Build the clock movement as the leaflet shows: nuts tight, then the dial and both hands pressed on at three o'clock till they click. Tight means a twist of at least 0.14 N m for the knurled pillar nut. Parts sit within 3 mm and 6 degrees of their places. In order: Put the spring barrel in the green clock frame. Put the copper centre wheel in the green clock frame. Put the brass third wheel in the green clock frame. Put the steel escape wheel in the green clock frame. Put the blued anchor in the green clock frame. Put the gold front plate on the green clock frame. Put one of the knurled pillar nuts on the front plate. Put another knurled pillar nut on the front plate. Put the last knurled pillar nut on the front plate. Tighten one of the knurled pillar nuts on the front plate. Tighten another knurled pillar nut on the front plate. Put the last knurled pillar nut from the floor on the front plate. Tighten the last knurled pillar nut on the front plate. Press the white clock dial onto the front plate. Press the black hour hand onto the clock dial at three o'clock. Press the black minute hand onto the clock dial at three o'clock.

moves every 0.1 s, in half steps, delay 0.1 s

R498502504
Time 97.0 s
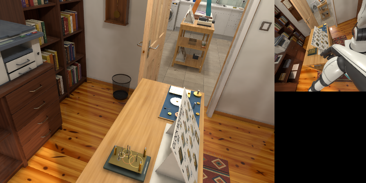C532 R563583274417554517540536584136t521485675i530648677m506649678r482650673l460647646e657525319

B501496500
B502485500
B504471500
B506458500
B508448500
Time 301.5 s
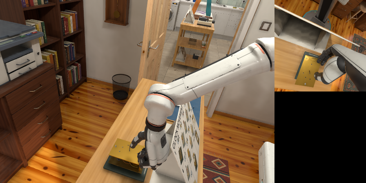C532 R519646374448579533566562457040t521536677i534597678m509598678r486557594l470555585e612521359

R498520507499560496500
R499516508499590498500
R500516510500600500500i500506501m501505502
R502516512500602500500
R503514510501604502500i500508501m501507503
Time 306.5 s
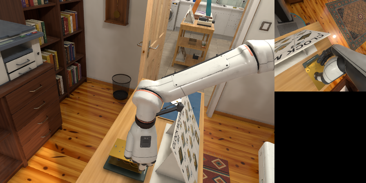C532 R522644377488580559515560422040t521536677i534597678m509597678r486557594l470555585e607525359

R493506501502402499500
R494512499503402500500
R496520501503428500500
R495528504502474499500
R494528505499524498500
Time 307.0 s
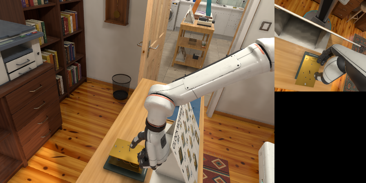C532 R519646375448579533566562457039t521536677i534597678m509597678r486557594l470555585e612521359

R498518507498570497500
R497516510498594497500i500505501m500504502
R500516510500602500500m500506502
R502516509501602502500i501507502m499507503
R502516509501602502500i501508502
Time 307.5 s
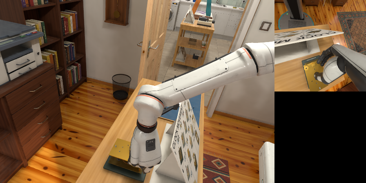C532 R522647376485581557523559423035t521536677i533593677m509593676r486557594l470555585e606526359

R505516509502604503500i501509502m500509504
R505516509504606502500i501509502m500509504
R506516508503606500500i501510502m500510504
R505518506503606500500i501510502m500510504
R507518505504604499500i501511502m500511504
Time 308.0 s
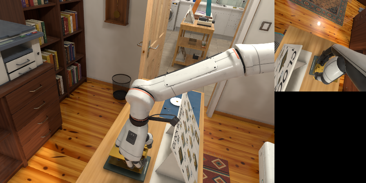C532 R526647375540581544448559438036t521536677i533594677m509594677r486557594l470555585e602530362

R507518505504606499500
R505520503504606499500i501511502m499512504
R505520503504604499500i501512502
R505520503504600499500m499513504
R504520502506594501500i501513502m499514504
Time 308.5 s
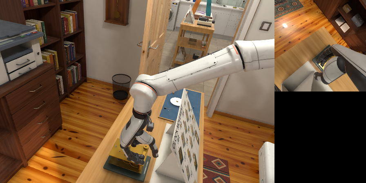C532 R527647371558581490420559510037t521536677i534595678m509594677r486557594l470555585e604529365

R506520501507584505500
R507520499509576508500i501514502m500515504
R504520499512576506500i501515502
R500518500510580503500m500516504
R498516501507584499500i501515502
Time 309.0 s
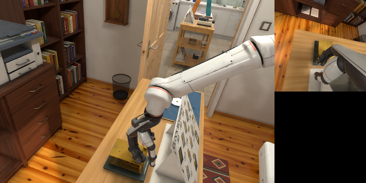C532 R526647367530586459446550568037t521536677i533595678m509595677r486557594l470555585e611522363

R495514504502592496500i501516502
R494512505499600496500m500515504
R495512507498574494500i502515502
R498514504499530496500i502513502m500512504
R501516504499508496500m500510503
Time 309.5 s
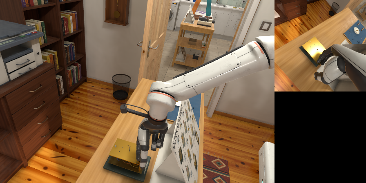C532 R522647366495587451506549587043t521536677i533599678m509601679r486557594l470555585e612521361

Ri502511502m500509503
Ri502510501m500508502
R502506503i502509502m500507502
R501492504499498498500m500506502
R502488506499470498500i502507501m500503501
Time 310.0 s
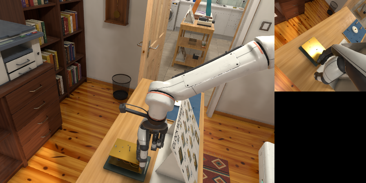C532 R522646366495587451508549587046t521536677i534602679m509605680r486557594l470555585e612521361

R507494505500430500500i501502500m500496499
R507502505500410500500i499492498m500492497
R506502508496412498500i498490498m500492497
R503502510495418497500
R500502510492422493500
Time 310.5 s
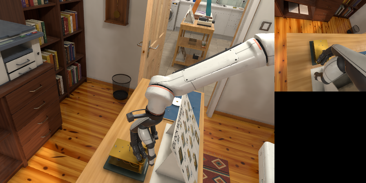C532 R526644368529586458451551571042t521536677i534599678m509599678r486557594l470555585e613520362

R499502511490426490500m500499500
R497502512490426487500i500499500
R496502508493418491500
R498502507496408495500
R498502507499402498500
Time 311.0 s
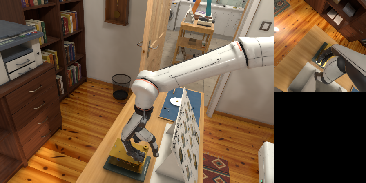C532 R527644371559580489421560515040t521536677i534597678m509597678r486557594l470555585e606527365

R498504507500398500500
R496504508500398500500
R496502508499396498500
R495502507497396500500
R495502507497396500500
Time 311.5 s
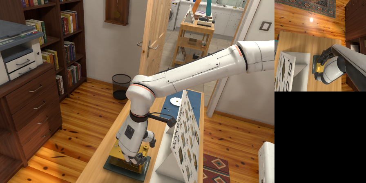C532 R526644375542580544445561442040t521536677i534597678m509597678r486557594l470555585e603529362

R494502505500398500500
R493504503500400500500
R493504503499402498500
R494504502500400497500
R494504502500402497500
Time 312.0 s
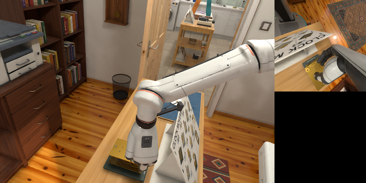C532 R522644376486580559518560422040t521536677i534597678m509597678r486557594l470555585e607525359

R493506501500402500500
R494512499501402502500
R496522501503436500500
R495530504502484499500
R495526507499534498500
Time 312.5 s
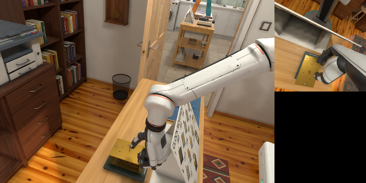C532 R519647375448579533566562457039t521536677i534596678m509596677r486557594l470555585e611521359

R498518507498576497500
R499516508499596498500i500505501m500505502
R500516510500602500500
R500516510501602502500i500507502m500507503
R503516510501604502500i501508502m500508503
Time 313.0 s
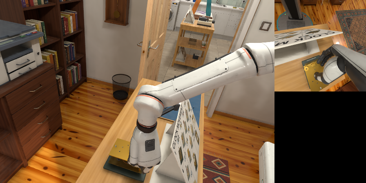C532 R522647376487581558520559422035t521536677i533593677m509593676r486557594l470555585e606526359

R505516509502604503500m500509504
R505516509504604502500i501509502m500509504
R506516508503604500500i501510502m500510504
R505518506503604500500i501510502m500510504
R507518505504606499500m500510504
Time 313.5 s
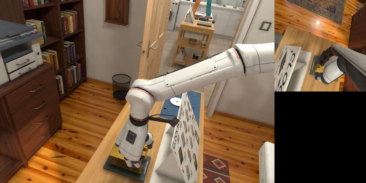C532 R526647375542581542445559441037t521536677i534594677m509594677r486557594l470555585e602530362

R507518505504606499500i501511502m500511504
R505520503504604499500m500511504
R505520503503602498500i500511502m500512504
R505520503503602498500i500512502
R506520501506594501500i500512502m500513504
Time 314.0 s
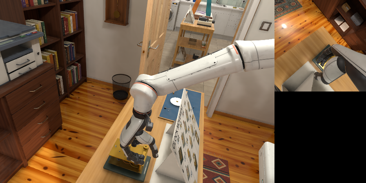C532 R527647370558581488420559513037t521536677i534595678m509595677r486557594l470555585e604529365

R506520501509582505500i500513502
R507522499512576508500m500514504
R504520499511576507500i501514502
R500518500508580501500m500515504
R498516501506584498500i501515502
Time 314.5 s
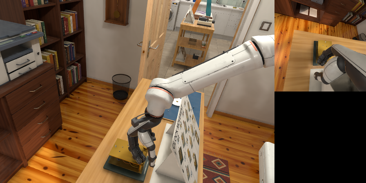C532 R526648367528587458448550569037t521536677i533595678m509595677r486557594l470555585e612522363

R495512504503592495500
R494512505498596494500i501515502m499514504
R497514505498564494500i502513502
R500514503499524496500
Rm500509503
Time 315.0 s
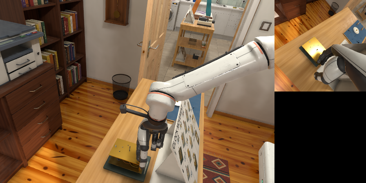C532 R522647366495587451507549587042t521536677i533599678m509600679r486557594l470555585e612521361

R501516504i502511502
R501514504i502510502m500507503
R501504504m500507502
R502492506499496498500i502509501m500506501
R505490506499462498500i502507501m500503500
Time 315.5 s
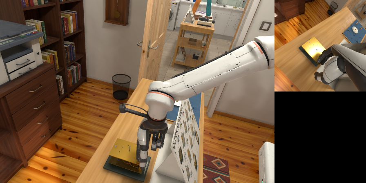C532 R522646366496587451507549587046t521536677i534602680m509604681r486557594l470555585e612521361

R507496505500424500500i501501500m500495499
R505502506500410500500i499492499m500492498
R505502509496412498500i498490498m500492497
R503502510492418496500
R500502510491424492500i499496499m500498499
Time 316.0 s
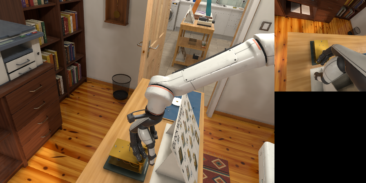C532 R526645368531586459449551569041t521536677i534599679m509598678r486557594l470555585e613521362

R497502510491428489500
R496502508491426489500
R497502510494416492500
R497502510496404495500
R498502507499400498500
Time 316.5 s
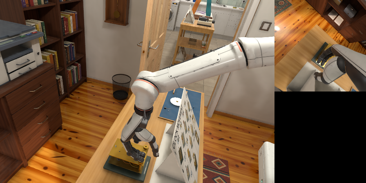C532 R528644371559580491421560513040t521536677i533597678m509597678r486557594l470555585e605527365

R498504507500398500500
R496502508498396501500
R495502507497396500500
R495504507499396498500
R493504508500394500500
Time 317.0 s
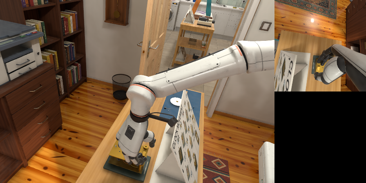C532 R526644375540580545447560440040t521536677i533597678m509597678r486557594l470555585e603529362

R494502505500396500500
R494502502499400498500
R493504503499402498500
R493504503499402498500
R494504502502402499500
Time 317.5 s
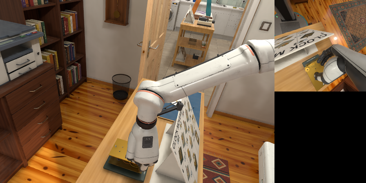C532 R522644377483580558521560423040t521536677i533597678m509597678r486557594l470555585e607525359

R494508499503400500500
R496514498503406500500
R496524501502446499500
R494530505499496498500
R497524505498544497500
